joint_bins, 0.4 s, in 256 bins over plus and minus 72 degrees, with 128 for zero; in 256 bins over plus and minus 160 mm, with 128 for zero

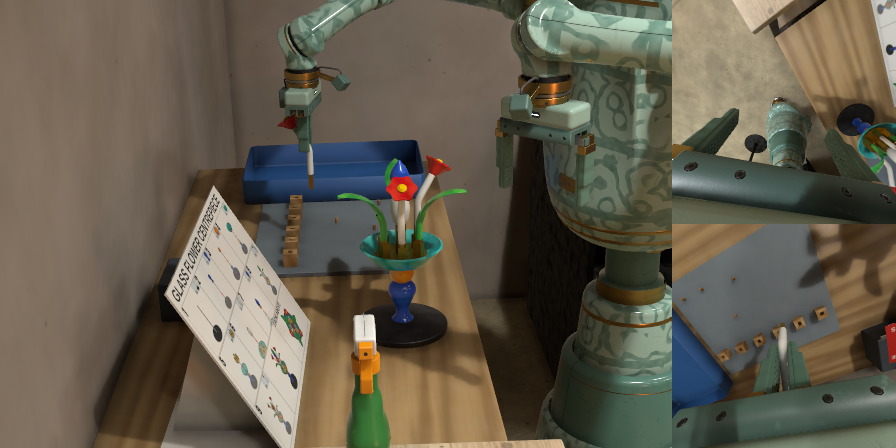R joints 107 56 -121 85 124 -85 83, 498 -394 228, 1 -1 -100, 54 84 0, 11. L joints 116 67 -103 110 -118 117 -152, 409 345 361, -1 0 -100, 42 -91 0, 110. Torso joints 429. Base. Camera 1118 1500 847, -31 -88 -37, -94 35 -4

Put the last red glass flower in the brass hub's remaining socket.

133 105 127 131 135 129 161 15 128 128 128 128 128 128 128 255 129 128 128 128
